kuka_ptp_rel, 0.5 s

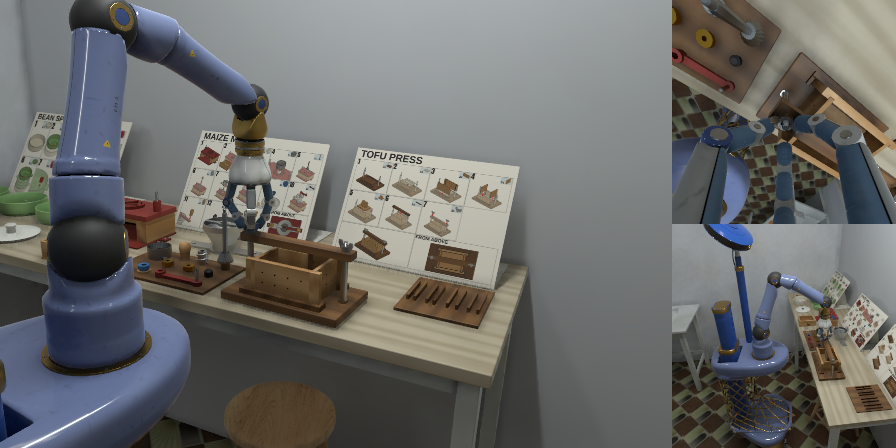R joints -46 17 -49 109 15 60 68, 461 35 1004, 1 1 -100, 23 -97 0, 26, tips 0 -20 146, 21 10 147, -17 10 147. Torso joints 511. Base. Camera -423 -722 1363, 81 50 -29, 53 -84 4

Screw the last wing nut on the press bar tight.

PTP_REL {A1 -4.43, A2 0.92, A3 -4.68, A4 0.41, A5 1.67, A6 0.23, A7 25.03}
GRIP(13.0)
SET_index({index_x -3.9, index_y 0.0, index_z -0.8})
